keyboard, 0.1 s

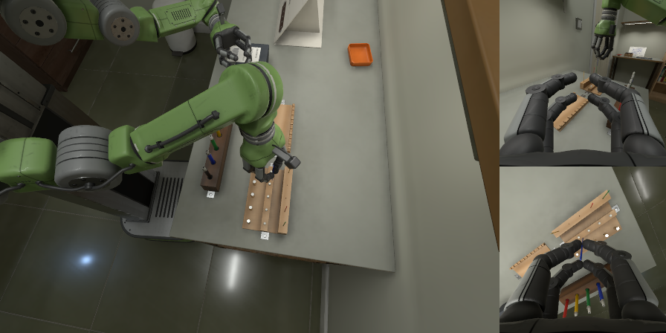R 17 526 204, 12 99 -9, -66 1 -75, 0, tips 18 -8 147, 18 7 147, -18 7 146, -18 -7 147. L -52 527 550, 44 0 -90, -90 0 -44, 18, tips 18 17 147, 18 -17 147, -18 -17 147, -18 17 146. Base. Camera 716, -4 93 37, 100 5 0

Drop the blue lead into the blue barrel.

R> a19 r6 w10 L> x1
